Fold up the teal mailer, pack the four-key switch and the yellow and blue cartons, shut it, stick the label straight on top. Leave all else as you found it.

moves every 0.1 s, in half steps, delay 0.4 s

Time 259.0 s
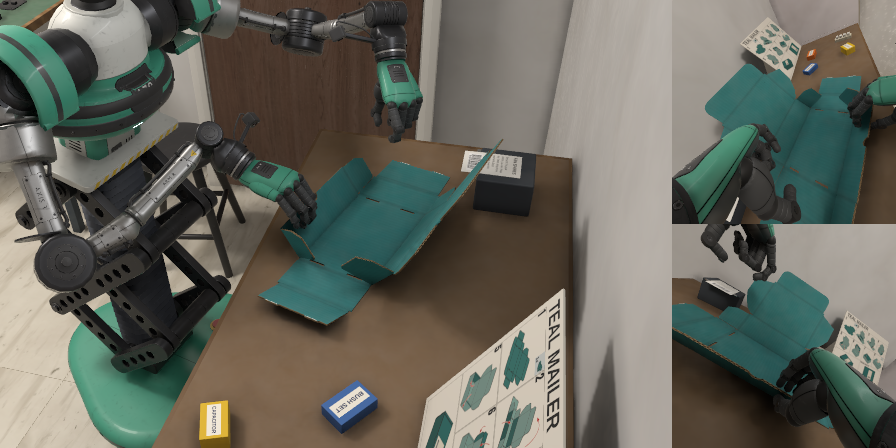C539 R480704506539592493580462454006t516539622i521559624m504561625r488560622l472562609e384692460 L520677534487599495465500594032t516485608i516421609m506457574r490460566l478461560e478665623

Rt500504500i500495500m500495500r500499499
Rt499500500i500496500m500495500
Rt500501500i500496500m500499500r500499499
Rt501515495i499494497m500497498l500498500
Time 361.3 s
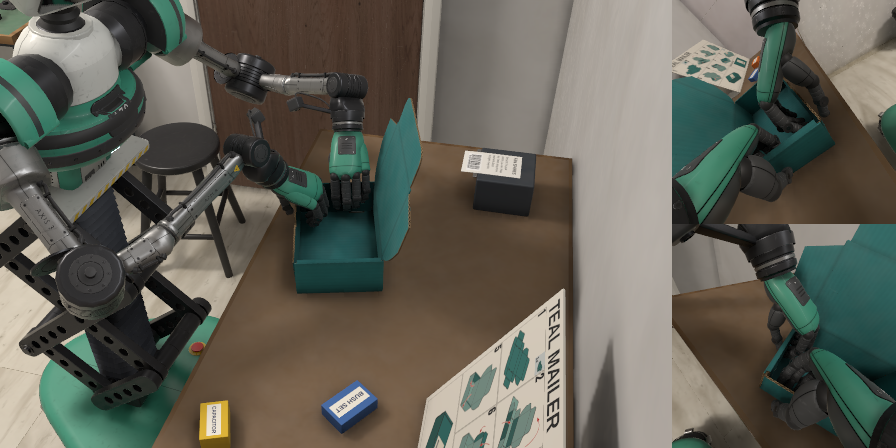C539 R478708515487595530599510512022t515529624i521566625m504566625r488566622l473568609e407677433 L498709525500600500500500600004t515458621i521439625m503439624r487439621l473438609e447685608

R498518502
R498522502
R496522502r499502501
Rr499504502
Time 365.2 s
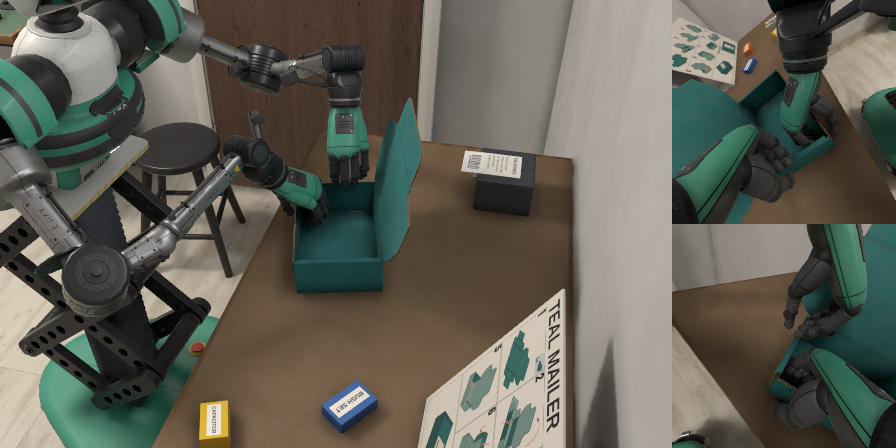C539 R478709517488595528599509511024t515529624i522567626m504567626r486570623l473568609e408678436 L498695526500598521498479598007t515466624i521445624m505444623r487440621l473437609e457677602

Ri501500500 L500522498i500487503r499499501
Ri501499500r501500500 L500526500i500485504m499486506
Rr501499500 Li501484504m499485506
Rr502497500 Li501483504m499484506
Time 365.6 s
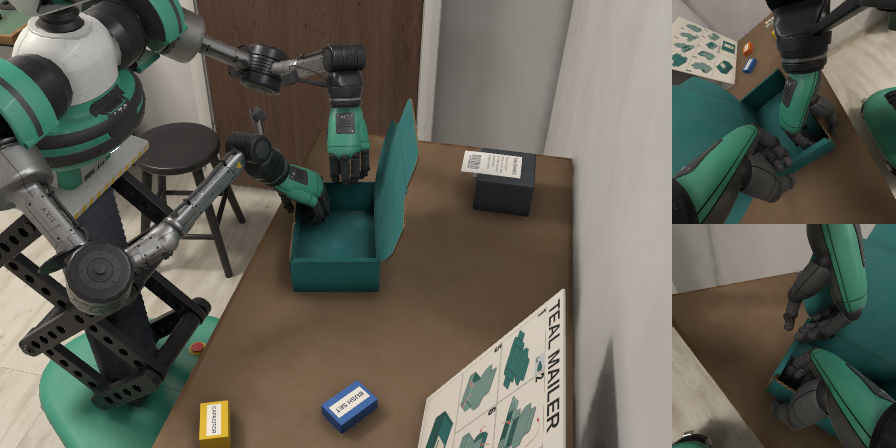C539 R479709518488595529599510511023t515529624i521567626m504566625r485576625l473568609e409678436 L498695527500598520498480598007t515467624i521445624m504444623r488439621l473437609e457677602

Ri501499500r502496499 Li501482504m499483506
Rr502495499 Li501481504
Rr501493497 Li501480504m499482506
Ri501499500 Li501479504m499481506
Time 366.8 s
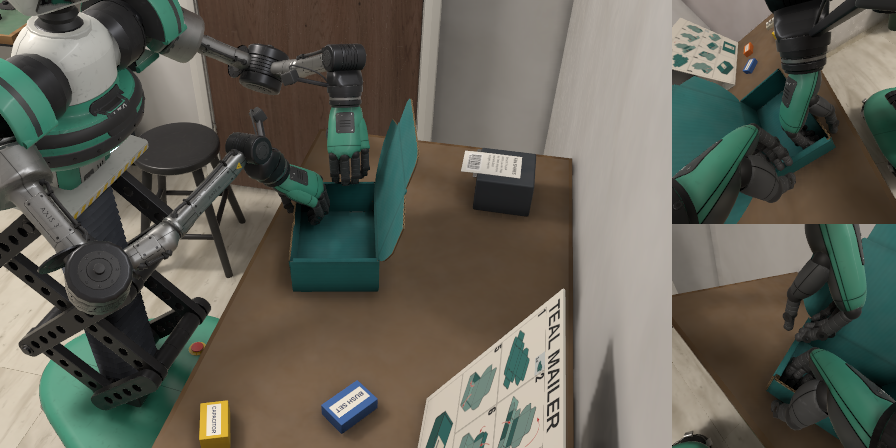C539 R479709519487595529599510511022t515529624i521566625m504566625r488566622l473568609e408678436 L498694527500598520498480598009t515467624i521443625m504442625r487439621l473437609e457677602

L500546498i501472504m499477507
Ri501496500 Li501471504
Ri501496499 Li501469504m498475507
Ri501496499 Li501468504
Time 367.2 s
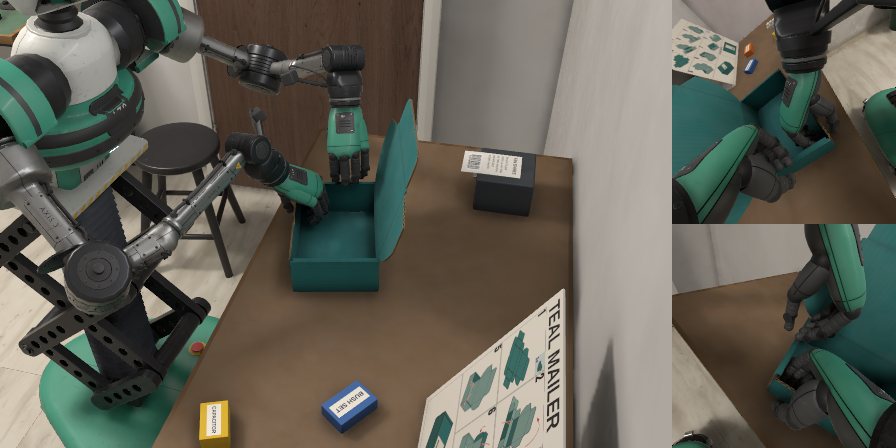C539 R478709519487595529599510511023t515529624i521567626m504566625r488566622l473568609e408678436 L498695527501598519497481598008t515467624i521445624m504442624r487439622l473437609e456677602

Ri501496499 Li501467504m498474507
Li501466504m499473508
Li501466504m499472508
Ri501496499 L502544498i501465504
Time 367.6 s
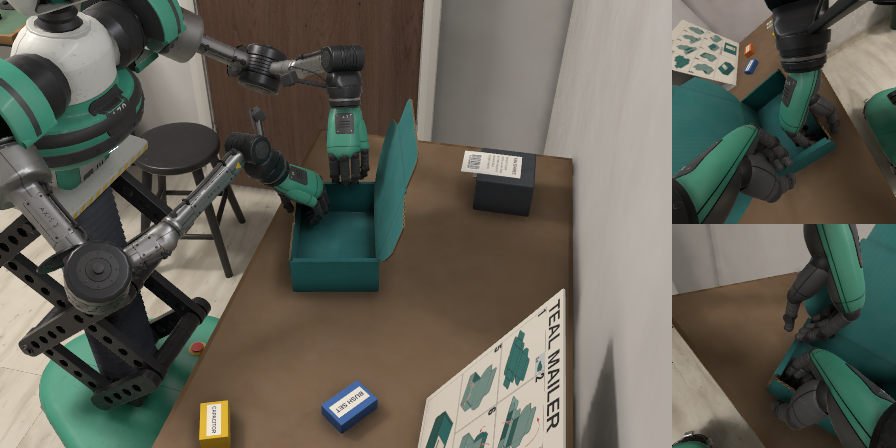C539 R478709519487595529599510511022t515529624i521566626m504566625r488566622l473568609e408678436 L498695527501598519497481598008t515467624i521445623m504443624r487439622l473437609e456677602

Lm499472508
Lm499471508
hold
R502500504 Li501465504
R502498498502500500500
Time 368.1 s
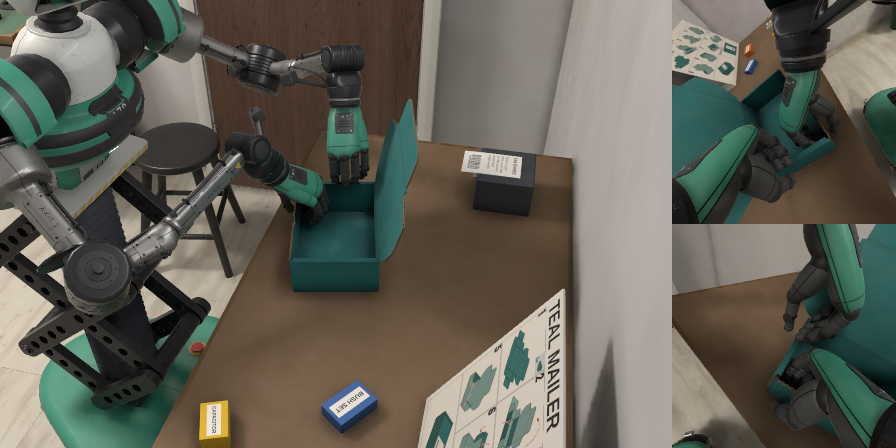C539 R478709519487595529599510511022t515529624i521565625m504566625r488566622l473568609e408678436 L498695527501598519498481598009t515467624i521444623m504442624r487439622l473437609e456677602

R501496490502502500500
R503496484 L502536496m498471508
R505498482500504502500i500501500e497492486 L502530496
Ri499503501 L502524494
L502518494
R506502496 L502516496i502472502m499478505
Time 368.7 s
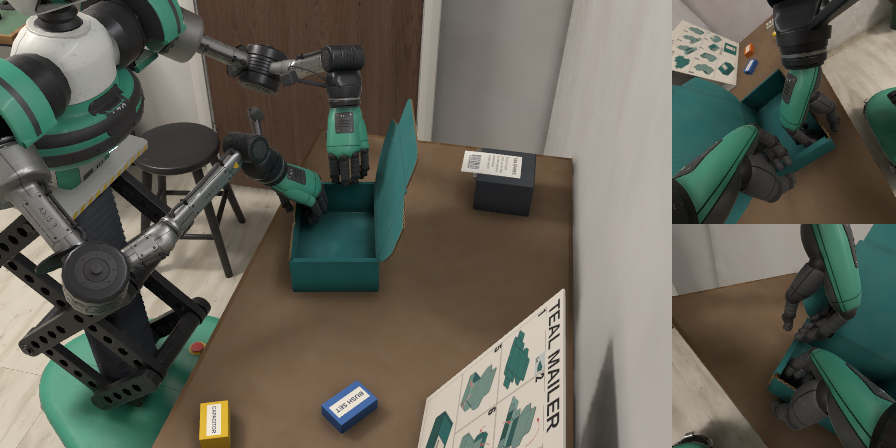C539 R478708518488595530599509510020t515529624i522562625m504566625r488566622l473568609e407678435 L498695527501598519497481598010t515467624i521443624m504441624r487439622l473437609e456677602

Ri500502500 L500510496i502476501m499482504
L500500496i502481501m499486503
L500496496i501492500m499496501
Ri501503501 L500498498i501502500m500503500
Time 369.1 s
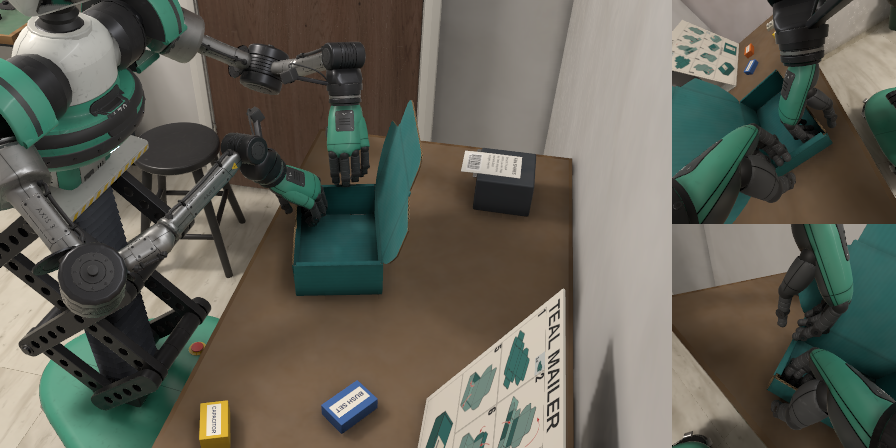C539 R478707516488595530599510508021t515529624i521564625m504566625r488566622l473568609e407677434 L498693527501598520498480598020t515467624i521432627m504431628r487439622l473437609e457677602

Li499516499m500507499
Ri500501500 Li499520498m501516496
Ri500499500 Li499517497m501516495
L500500500i499510498m501512496
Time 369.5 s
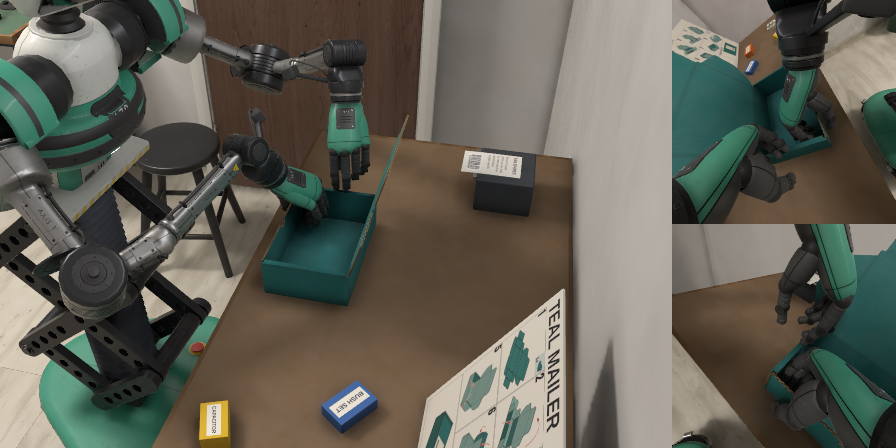C539 R479708515488595530599510508022t515529624i521565625m504566625r488566622l473568609e407677434 L498692526500598521498479598034t515467624i522416628m503420631r487439622l473437609e458676601

Ri500499500
L498498500
Li500501500
hold
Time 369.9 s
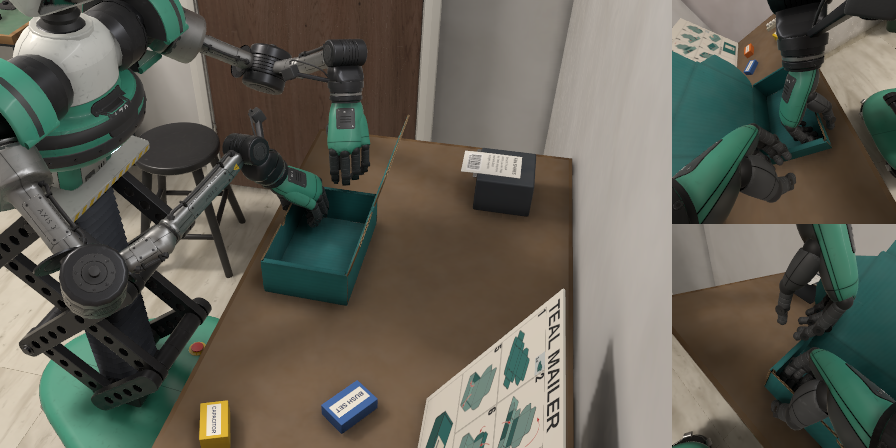C539 R478707516488595530599510508022t515529624i521566626m504566625r488566622l473568609e407677434 L498692527500598521498479598015t515467624i521437626m504436626r487439622l473437609e458676601

hold
R496496498500514500500t500496500i500504500m500504500r500504500l499503500 L500466502498496502500t500504500i500496500m500496500r500495500l500495500
R494490496500530500500t500497500i500503500m500502500r500502500l499502500 L504438502496492504500t500510500i500490500m500490500r500491500l500491500
R489480493500532498500t500492500i500508500m500507500r500507500l500507500 L510446505490484507500t500513500i500487500m500487500r501491500l500489500
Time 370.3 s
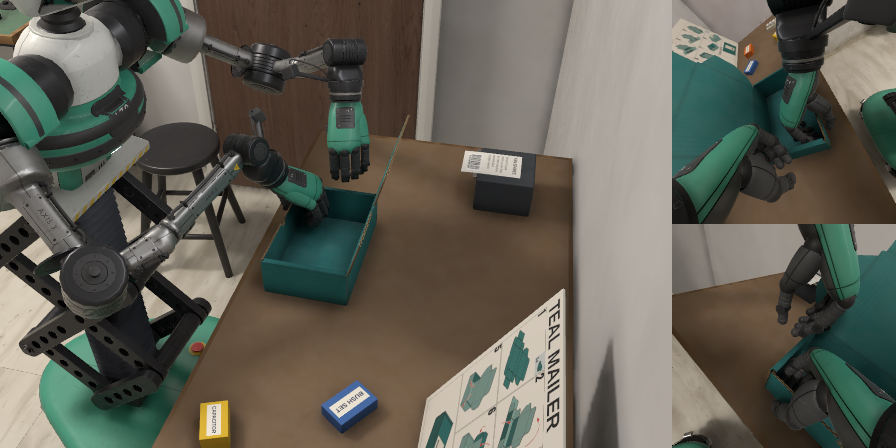C539 R478708516488595530599510508022t515529624i521565626m504566625r488566622l473568609e407677434 L498691527500598521498479598013t515467624i521440625m504439626r487439622l473437609e458676601

R485466487500526500500t500488500i500511500m500511500r500511500l500511500 L515476509487476513500i500490500r500490500l500490500
R480444477500516500500i500510500 L517490511485470515500
R480428471l500506500 L519494509485468515500
R485430465496496498500 L519494509485470513500
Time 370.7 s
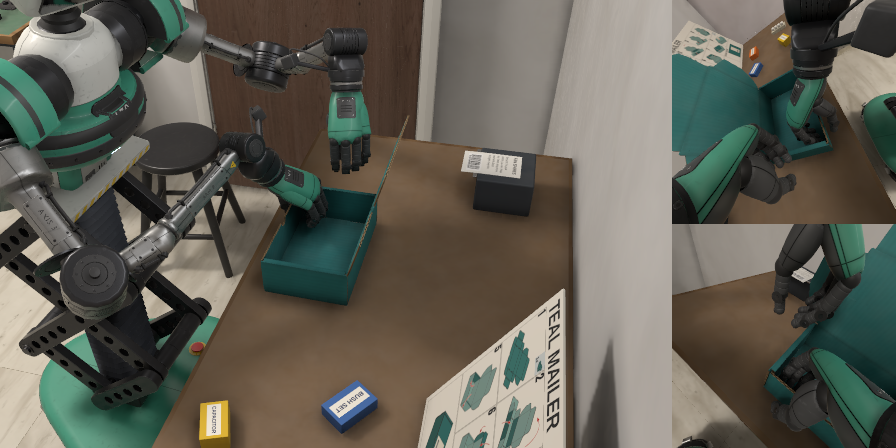C539 R478706515492595532599510495027t515526624i521568626m504568625r488569622l472571609e407678434 L498683527497598519494481598025t515473624i521433625m504433625r487433622l473431609e460673600

R495444462494486498500 L517492511487470515500
R507464461492476497500 L517492511485470515500
R517480461490468495500 L517492509485470515500
R523488458487466493500e490472473 L517494509485470515500
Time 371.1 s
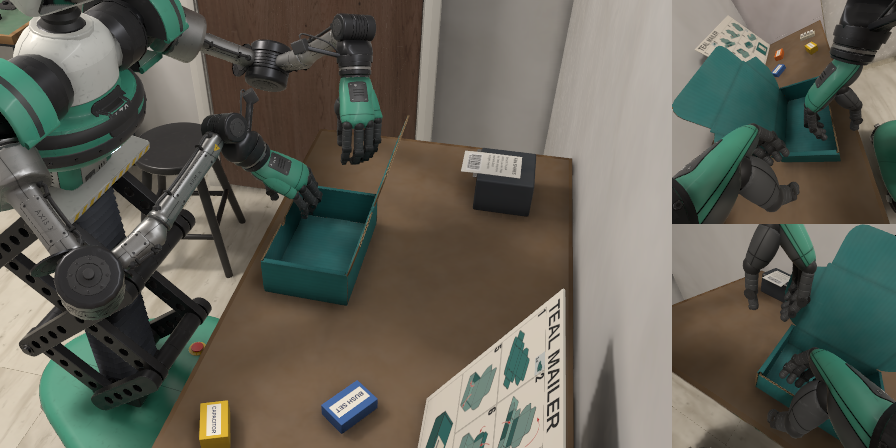C539 R474694510496595532599509485049t515515624i521579626m504579625r488579622l473581609e406674430 L501681528483598505474491596039t515480624i521426625m504426626r487425622l473423609e458675603

R525490458487466493500 L517492511485470513500
R523490460487466493500 L517494511485468513500
R521492460489464493500 L515494511487472513500
R521494462489464493500 L509496507493482509500
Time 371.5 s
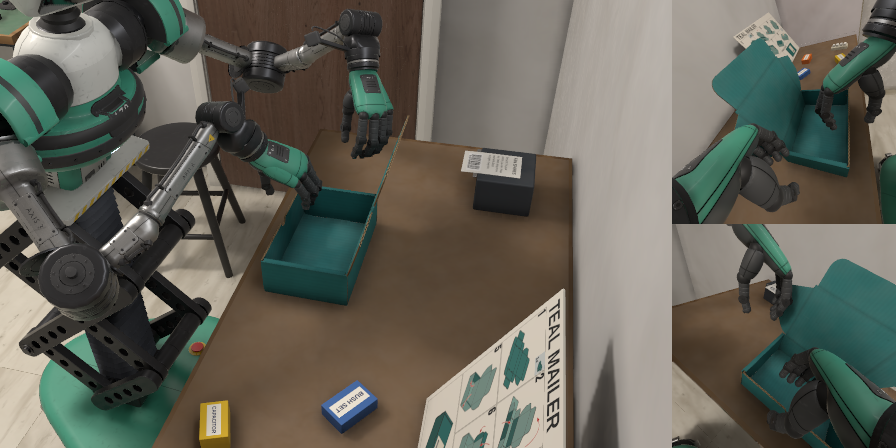C539 R476687501494597524600505504050t515514624i521579626m504579625r488579622l473582609e405669425 L505679530473596490454497589040t515480624i521426625m504426626r487425622l473423609e456677605

R519496462489466493500
R513502465489466493500
R510508467489466493500
R506514473491466493500
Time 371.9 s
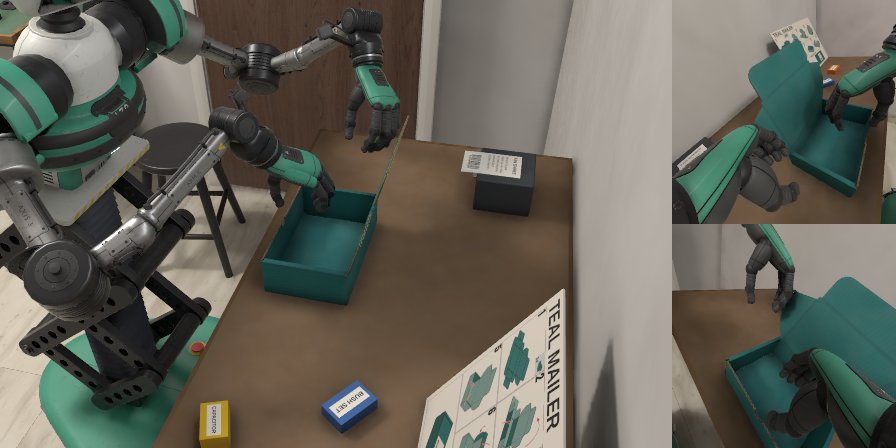C539 R481685492495599514596501529050t515514624i521579626m504579625r488579622l473582609e403665421 L508677532468591474437500577040t515480624i521426625m504426626r487425622l473423609e453679607

R502522478494466494500
R499534482494472496500
R499544486494480498500
R499558490498488498500
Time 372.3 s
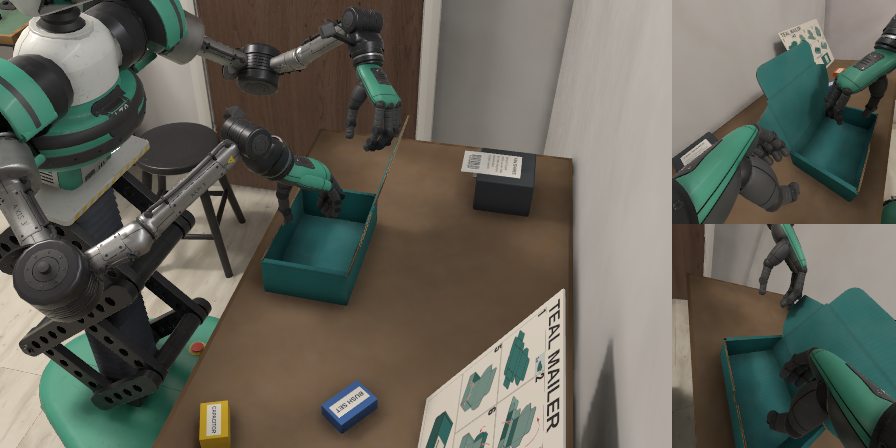C539 R484686485498600505585500552050t515514624i521579626m504579625r488579622l473582609e402663419 L508677532468591473435500576040t515480624i521426625m504426626r487425622l473423609e453679607

R498566496500494498500
R498574500
R498572502
R498560502
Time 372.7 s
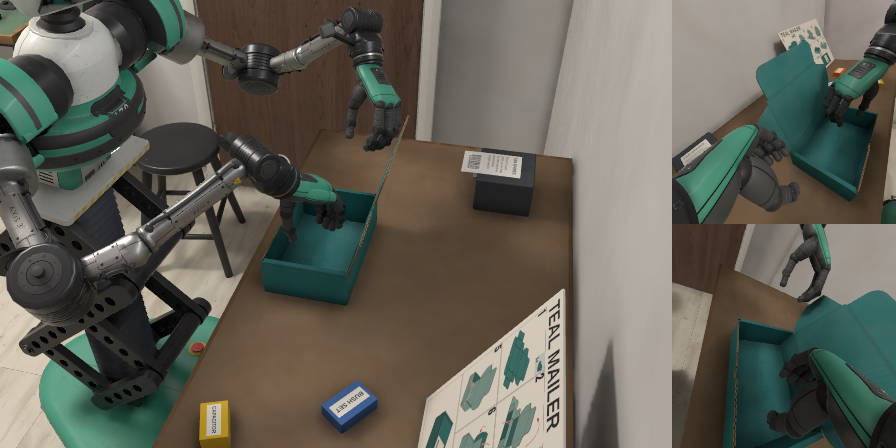C539 R484694481500600500574500567050t515514624i521579626m504579625r488579622l473582609e399666419 L508677532468591473436500576040t515480624i521426625m504426626r487425622l473423609e453679607

R502542498e496508502
R513522491
R527514480
R536514475i499502500m500502500
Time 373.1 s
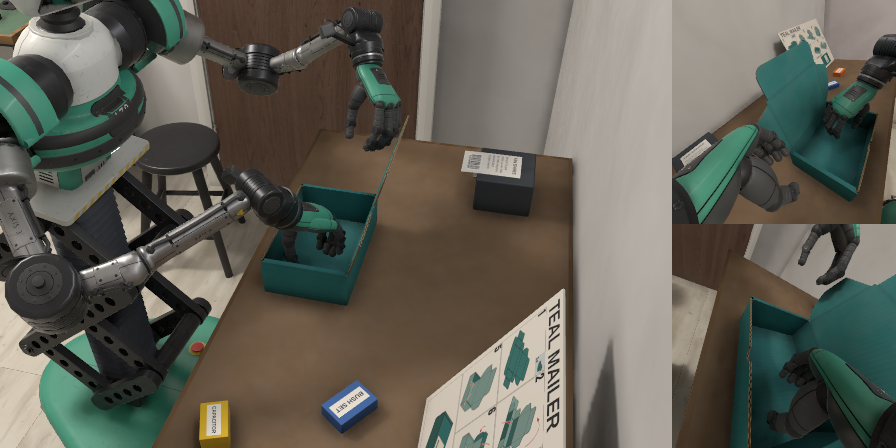C539 R484709481500600500573500568050t515514624i521579626m504579625r488579622l473582609e396671420 L508677532468591473436500577040t515480624i521426625m504426626r487425622l473423609e453679607

R538516473
R538516471t497502500i499503500
R534516473t496502500i499503500m500502501
R523520480t495502500
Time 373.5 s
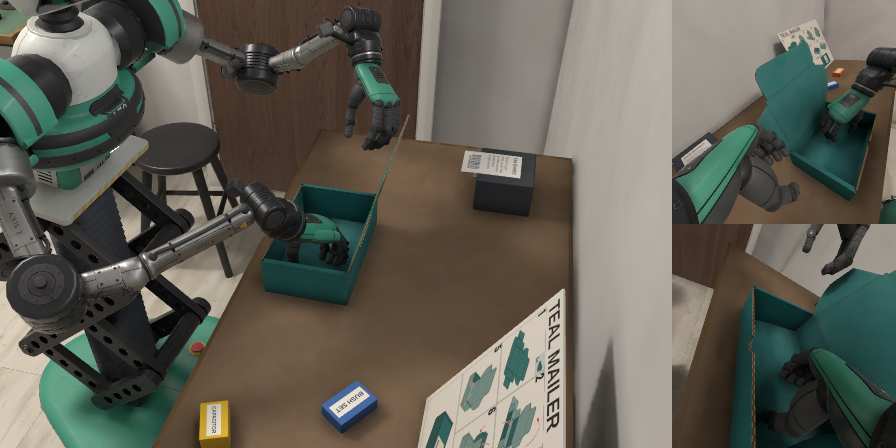C539 R487711479501600501573499568050t517513624i522578625m504578625r488579622l473582609e399671422 L507677532468591473436500577040t515480624i521426625m504426626r487425622l473423609e453679607

R511526489
Rt494502500i499502501
hold
R502526494498500502500t494502500m499502501
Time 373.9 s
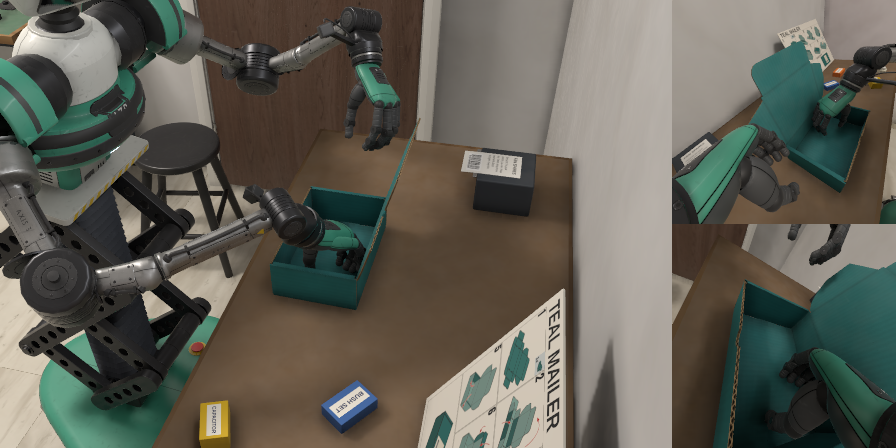C539 R494711475501600501573499568050t518514624i521579625m504579625r488579622l473582609e402670424 L507677532468591473436500577040t515480624i521426625m504426626r487425622l473423609e453679607

Rt493502500
Rt493503500m499503501
hold
Rm500503501 L506502496
L508502495
Rt494502499i500502500
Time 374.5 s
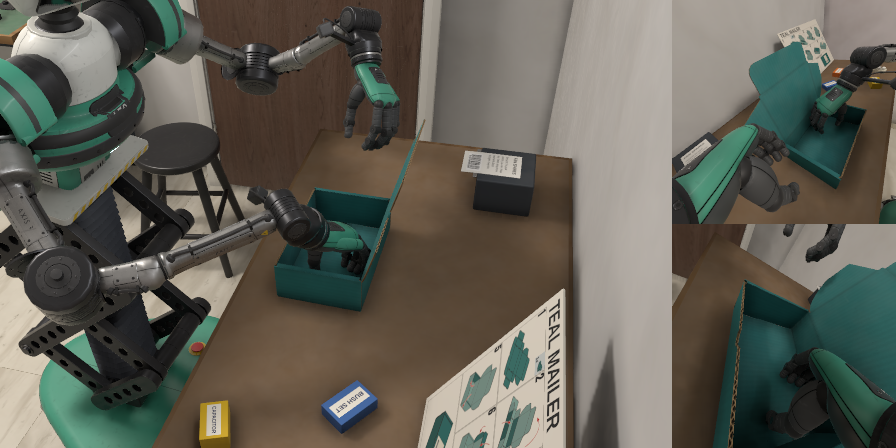C539 R495711475501600501573499568050t516514625i520579625m504579625r488579622l473582609e402670424 L507677532468591473436500577040t515480624i521426625m504426626r487425622l473423609e453679607

hold
L506502498
hold
Rt495502500 L510504501496496504500
Ri500502501 L523510508487488511500
Rt496502501m500504502 L535514513479480518500
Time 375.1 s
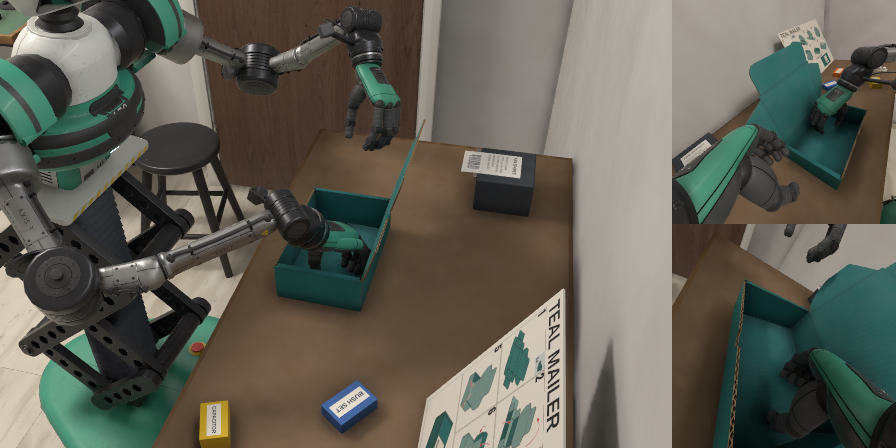C539 R495711475501600501573499568050t514514624i521579625m504579625r488579622l473582609e402670424 L508677531468591473436500577040t515480624i521426625m504426626r487425622l473423609e453679607

Rt497502501 L539516515477476520500
Rm500504501 L539516515477476520500
R500528494t497501500i500502500 L539516515477478520500
L541516513478478522500
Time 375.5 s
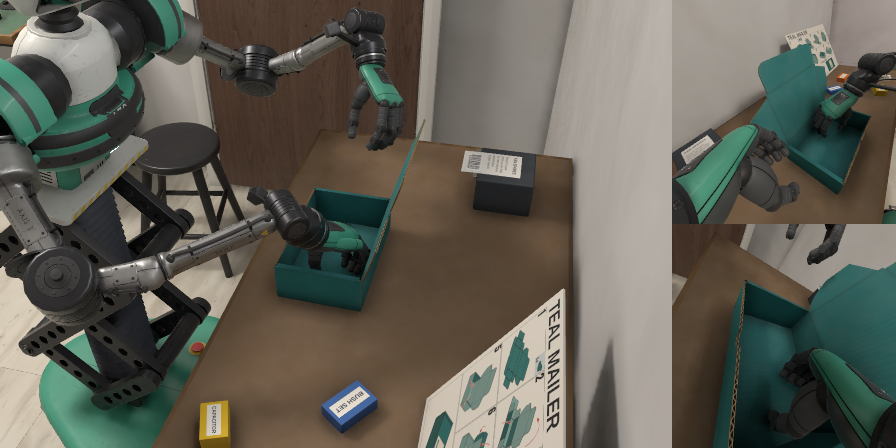C539 R495711475501600501573499568049t514515624i521579626m504579625r488579622l473582609e402670424 L511678533464586463430502571040t515480624i521426625m504426626r487425622l473423609e452681607

L543518507478478522500
Rt498500499 L550518494479482520500
L560522473485488519500
Rm499503501 L554524452491492517500
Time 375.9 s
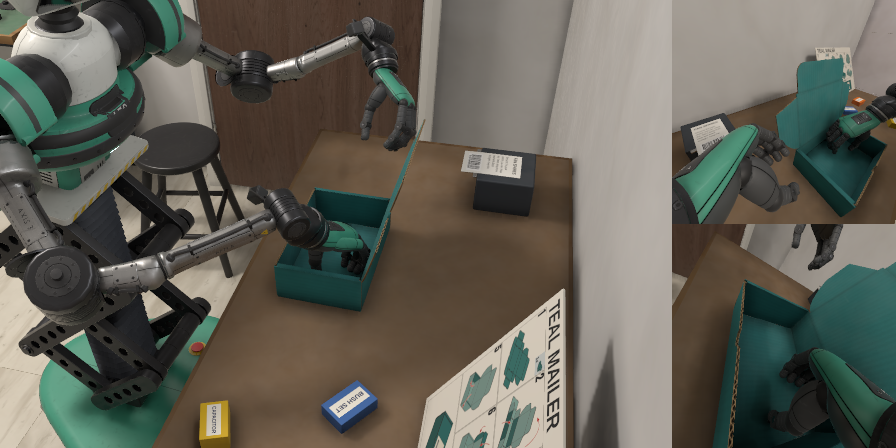C539 R495711475501600500573499568049t514516625i521580626m504580625r488579622l473582609e402670424 L519680536460572443418501558040t515480624i521426625m504426626r487425622l473423609e449684606

Rt499500500 L523520438495496508500
L498512446
L494506468
L501504490
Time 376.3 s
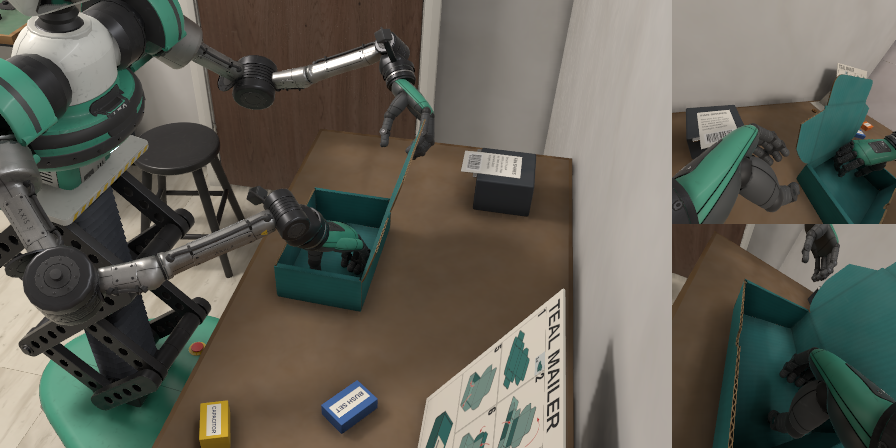C539 R495711475502600501573498568050t514515624i521580625m504579625r488579622l473582609e402670424 L529684531457558431413496550040t515480624i521426625m504426626r487425622l473423609e453683598

hold
Rt500499501
Ri500501500 L496502502500498500500
L475498508500494498500
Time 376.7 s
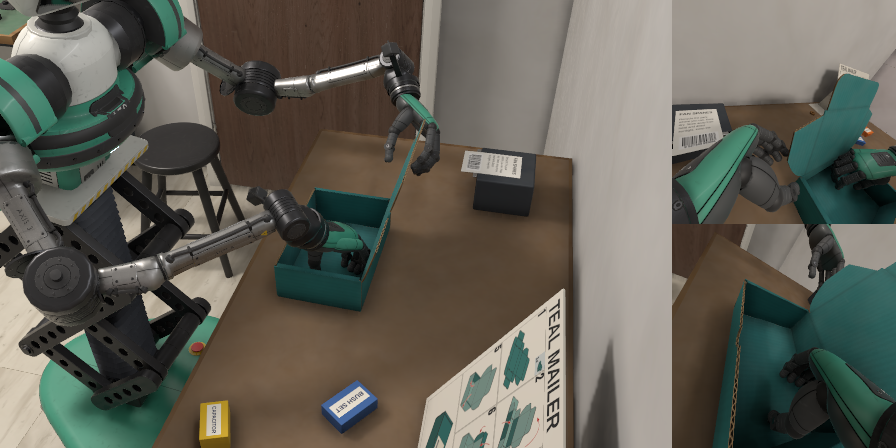C539 R495711475502600501573498568050t514515624i521580625m504580625r488579622l473581609e402670424 L528685524457557430413496549040t515480624i521426625m504426626r487425622l473423609e453685595

L457496513498490494500
Rl499501499 L449496514495486492500
L446500508495484492500
Rt500498500 L446506498495484490500
Rt501498500l498503500 L447508490493482488500i500504500
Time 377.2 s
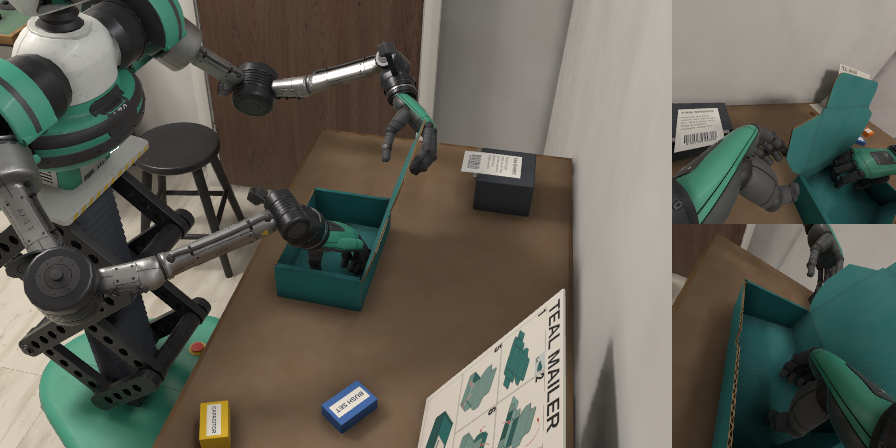C539 R495711475501600500573499568050t514515625i521580625m504580625r488579622l473581609e402670424 L524684525461558428411497546040t515480624i521425625m504426626r487425622l473423609e447689600

Rm500502501 L450508480491478487500i500505500
Rt501498500 L457506467491476487500i501506499
Rl498502500 L469500456493476485500
L484494449493476485500i501506499
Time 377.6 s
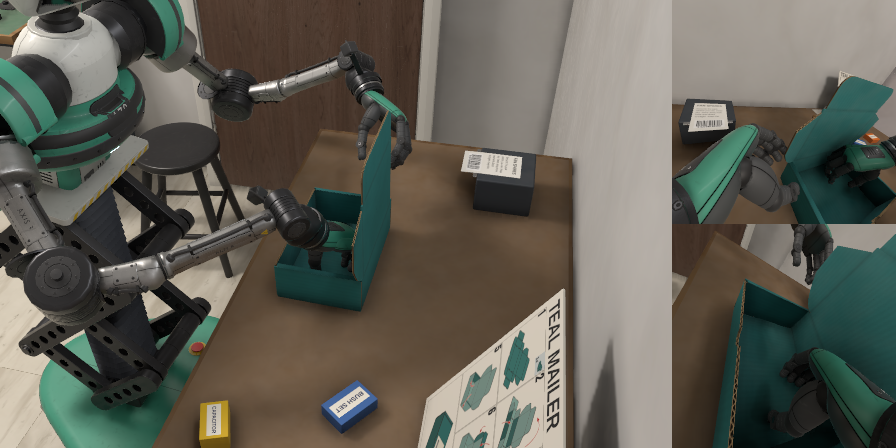C539 R495711475501600500573499568050t514515624i521580625m504580625r488579622l474580609e402670424 L513684526475558422406506535041t515480624i521422626m504426626r487425622l473423609e432696606

Rt502498501 L504492446493480487500
Ri499500500l498501500 L520494446493482488500
L532496449493482488500
L534502451495484488500e504508450
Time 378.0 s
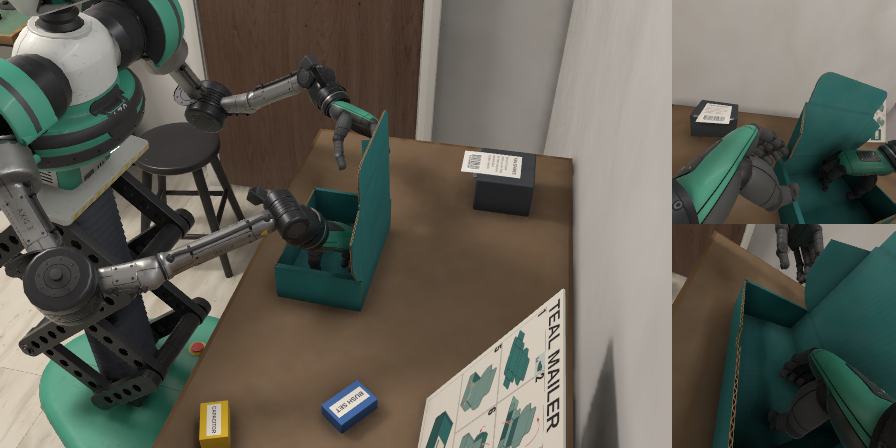C539 R495711475502600500573498568050t514515624i521580625m504580625r488579622l473582609e402670424 L505684520496555416403518517040t515481624i521425625m504426626r487425622l473423609e419703602

Rt502497500 L535508455497486490500i500499500e512502469
Rl499500499 L535512461497488492500i500497501e517498481
Rl500499500 L532514467498490496500i500496501e517496489
Ri500500501l501499500 L521512482i500495501e516494503
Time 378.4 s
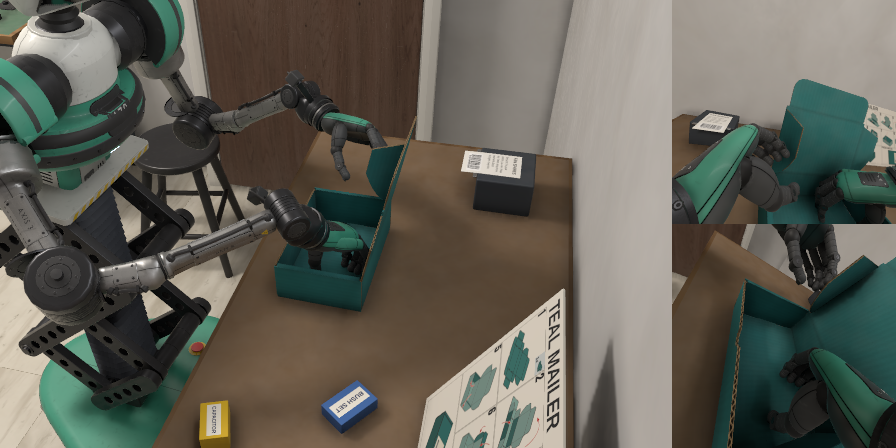C539 R495711475501600500573499568050t514515624i521579625m504579625r488579622l472583609e402670424 L510683510513550414404528501038t515481624i521430625m504426626r487425622l473423609e417706591

Rt502498501 L499502508502504504500
Rl501499500 L484496531505514508500i500499500
L482492548505520514500m500499500
L490494553507526517500i500499500
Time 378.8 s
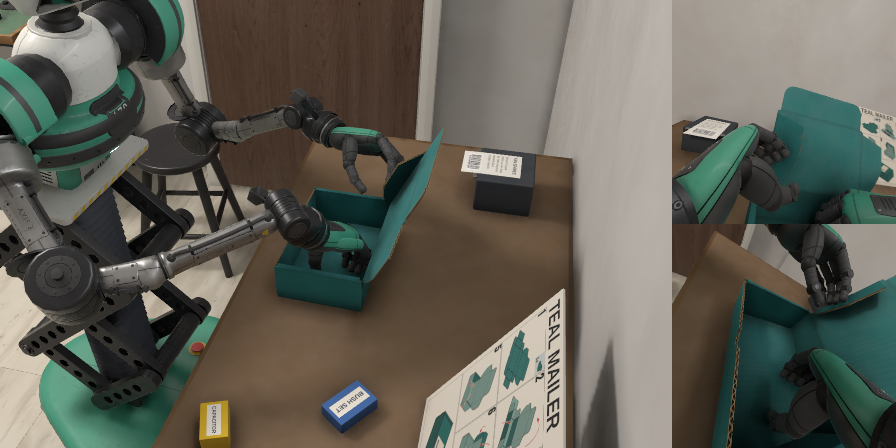C539 R495711475502600500573499568050t515514624i521579625m504579625r488579622l471583609e402670424 L516684503522547415406532493038t515481624i521427625m504427625r487425622l473423609e421705589

L502498552510530519500
L512498545509526515500
L508498525505514510500
Ri500501500 L505500508
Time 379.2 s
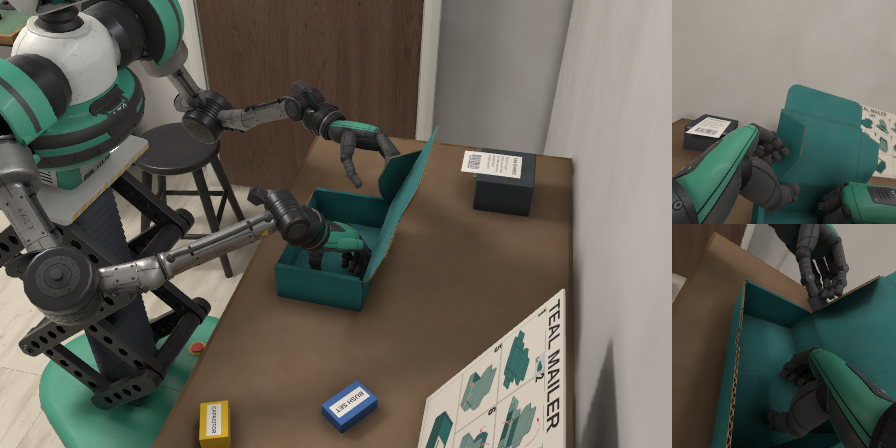C539 R495711475501600501573498568050t515515625i521579626m504579625r488579622l472582609e402670424 L512683510510551414404526504040t515481624i521426625m504426625r487425622l473423609e426700604

R498528494
hold
hold
R492506497i500501500 L499496512510512497500t500505500i500496500m500496500r500495500l499496500
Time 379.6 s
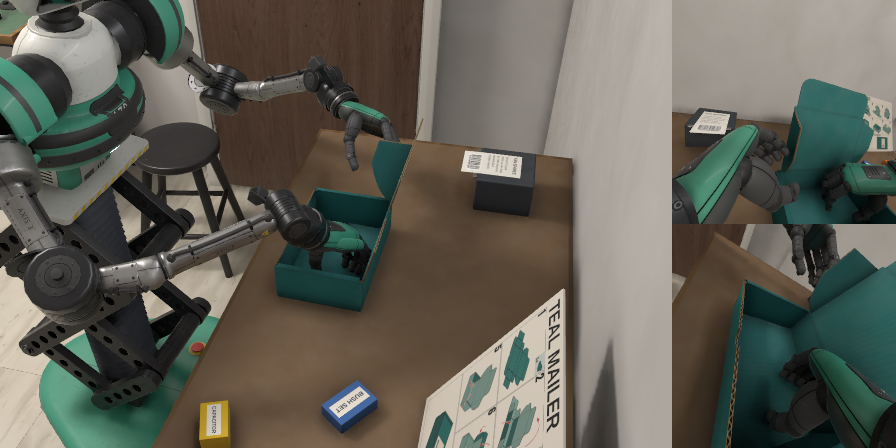C539 R495711475502600501573498568050t515514625i521579626m504580625r488579622l472582609e402670424 L512682518494555416403517518040t515481624i521425625m504425625r487425622l473423609e431694612

R486480499t501501500i500497500m500498500r500497500l500497500 L492492525521522492500i500495500m500495500l499495500
R484446503t499505500i500495500m500495500r500495500l500495500 L488488531525526492500m500496500l500496500
R484416501i500495500m500494500 L484488531525526492500
R482410495502504502500t499506499i500497499m500498499 L484486531525526490500
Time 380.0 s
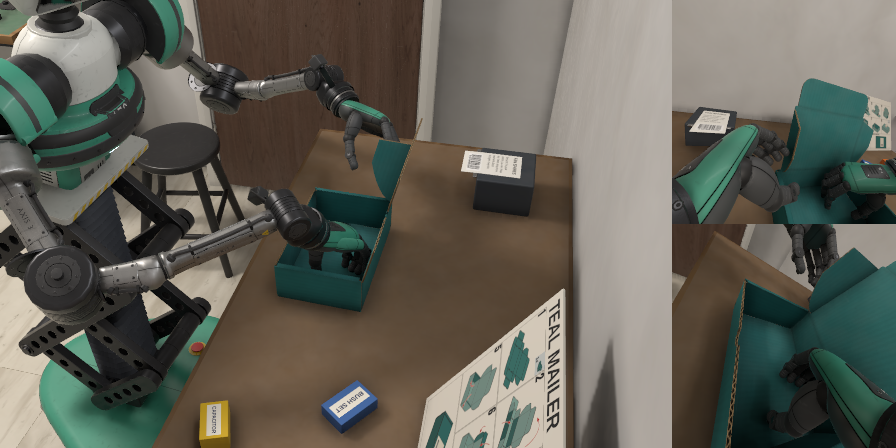C539 R495711474501600500573499568050t515515625i521580626m504580625r488579622l473582609e402670423 L511682518493555417403517520040t515481624i521425625m504425625r487425622l473423609e432692614

R481414483506508506500t501518496i500490498m500494498 L484490527525526490500
R479434462513514509500t500504499i500498499m500498499e480472473 L483492517523526490500
R477454442519520513500t500497501i500502501m500499501 L485492507523526490500
R477466430523524514500t499491502i500505501m500501501 L482492495523524486500
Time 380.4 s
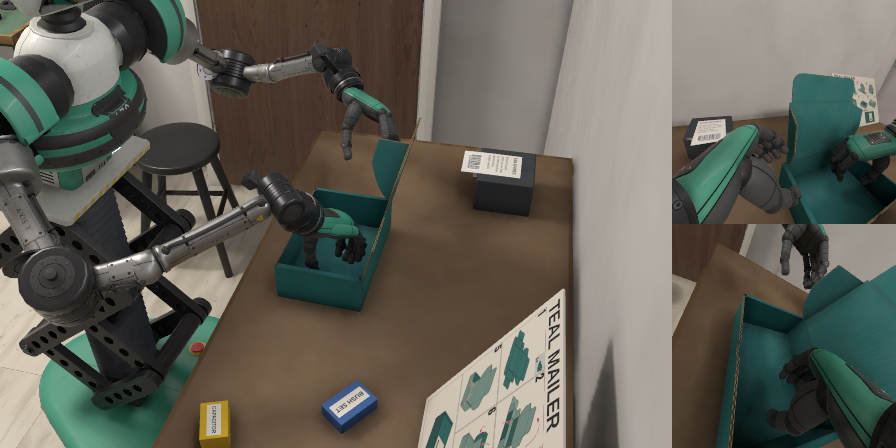C539 R492699475500600500573500568043t515518625i521575626m504576626r488575622l473577609e401665420 L509680525483570431410517540050t515485624i521421625m504421625r487420622l473418609e437684620

R476472426525526516500 L481494487523524484500
R474472424525526516500 L480496479523524482500
R476472424523526516500 L480496475523524482500
R476474424523526516500 L478496474521524482500
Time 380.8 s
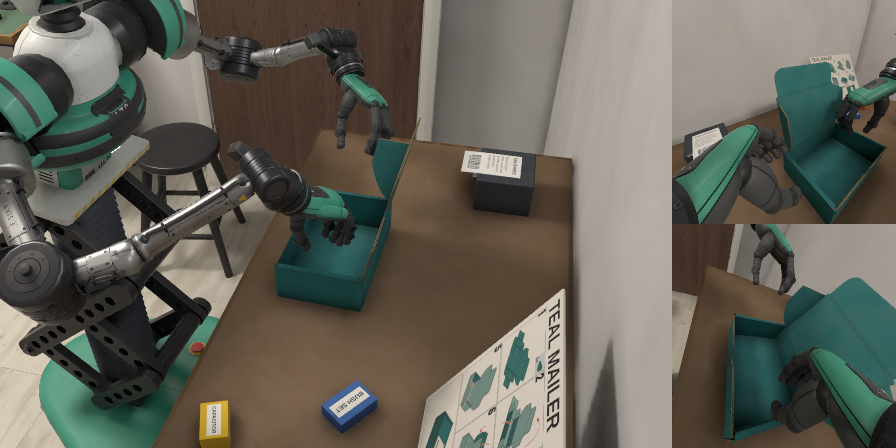C539 R487685466494599511581498559036t515523624i521573625m504574625r488575622l473577609e395661414 L505679529477583448421515559050t515485624i521421625m504421625r487420622l473418609e443678622

R477476430523524514500 L478498472521524482500
R484484455515514509500 L479502465521524482500
L483508457521524482500
R500500500 L490518445519526483500
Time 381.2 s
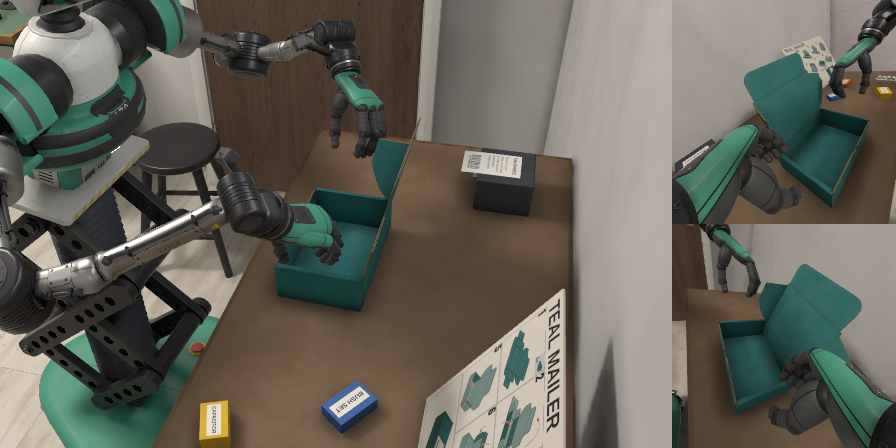C539 R481679450488594531591498542040t515520625i521574625m504574625r488575622l473577609e386659410 L501678525481593467435513575050t515485624i521421625m504421625r487420622l473418609e449675618

R500500502498500500500 L493526432519526485500
L492534426517526485500
L495542430513524487500
L496552446509516489500
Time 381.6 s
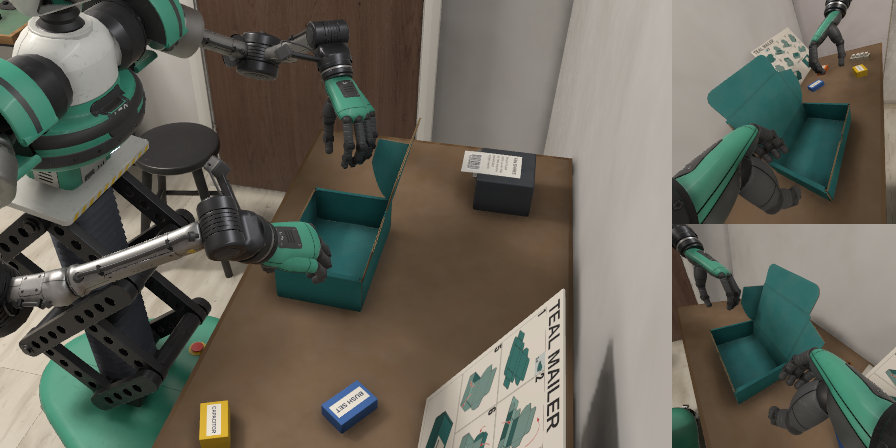C539 R478676443486590540594500534040t515520625i521574625m504574625r488575622l473577609e383658409 L497680517490598485451508587050t515485624i521421625m504421625r487420622l473418609e456674609

L497560466506510494500
L499568484502506496500
L500572496500502498500
L500574500
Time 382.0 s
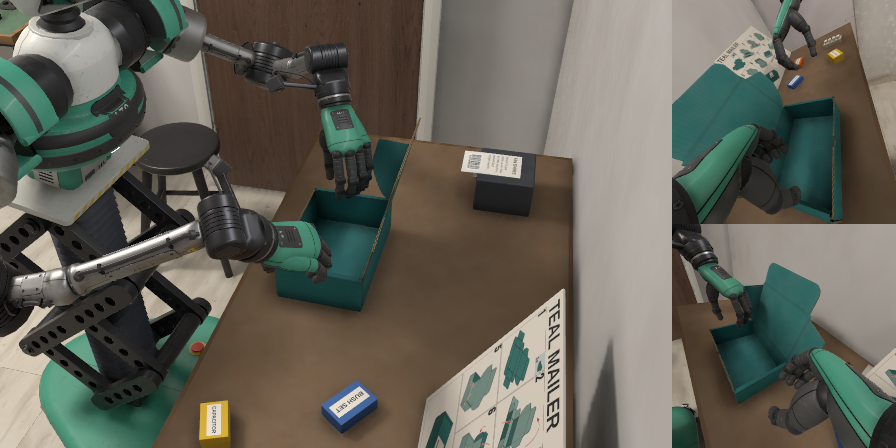C539 R478676443486591540594500533040t515520625i521574625m504574625r488575622l473577609e383658409 L497688503498600498468501595050t515485624i521421625m504421625r487420622l473418609e460675596

L500570502
L498554500
L498536500
L500526500
